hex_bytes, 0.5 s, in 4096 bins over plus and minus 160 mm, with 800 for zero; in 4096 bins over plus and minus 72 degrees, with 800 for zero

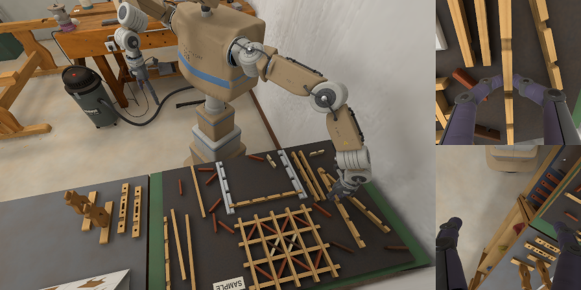R -328 543 715, 0 100 0, 65 0 -76, 126, tips 0 -74 146, 0 74 147. L 465 804 328, 13 99 2, 98 -14 17, 5, tips 0 10 145, 0 -11 146. Base. Camera 881, -3 79 61, 100 4 0

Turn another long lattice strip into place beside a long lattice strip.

800800800800800800000800800800800800800A882FC6B38497E2BCEFFF800800800800800800800800800
